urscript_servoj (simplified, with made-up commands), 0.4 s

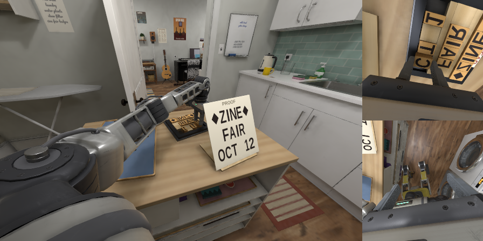R joints 164 32 -117 89 -31 110 -128, 300 -163 430, 0 0 -100, 0 -100 0, 110. L joints 76 36 -52 43 -119 101 163, 578 401 57, -1 -1 -100, 30 95 -1, 39. Torso joints 339. Base. Head 45 32. Camera 104 63 414, 60 60 -52, 71 -71 0
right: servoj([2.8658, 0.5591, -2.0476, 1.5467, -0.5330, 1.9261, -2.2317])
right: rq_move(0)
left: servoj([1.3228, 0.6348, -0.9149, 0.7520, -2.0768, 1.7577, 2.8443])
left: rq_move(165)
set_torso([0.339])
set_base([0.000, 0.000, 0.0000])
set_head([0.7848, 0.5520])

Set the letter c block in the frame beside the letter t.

left: servoj([1.3200, 0.6337, -0.9161, 0.7423, -2.0773, 1.7498, 2.8376])
left: rq_move(179)
set_head([0.7838, 0.5515])
